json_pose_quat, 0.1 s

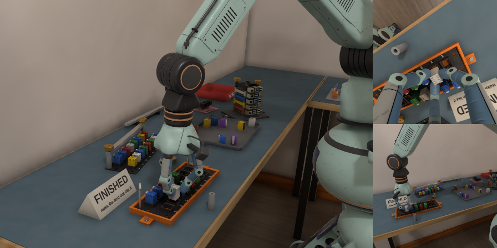R 301 437 51, 1 0 -100, 86 51 1, 17, tips 0 -17 146, 15 8 146, -14 8 146. Base. Camera -42 1105 465, 41 -85 -34, -89 -45 5
{"arm": {"position": [0.301, 0.437, 0.051], "rotation": [0.002, 0.495, 0.869, 0.002], "gripper": 0.017, "thumb": [0.000, -0.017, 0.146], "index": [0.015, 0.008, 0.146], "middle": [-0.014, 0.008, 0.146]}, "base": [0.000, 0.000, 0.000]}

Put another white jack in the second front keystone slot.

{"arm": {"position": [0.301, 0.434, 0.047], "rotation": [0.002, 0.491, 0.871, 0.002], "gripper": 0.003, "thumb": [0.000, -0.010, 0.143], "index": [0.005, 0.003, 0.141], "middle": [-0.005, 0.003, 0.142]}}
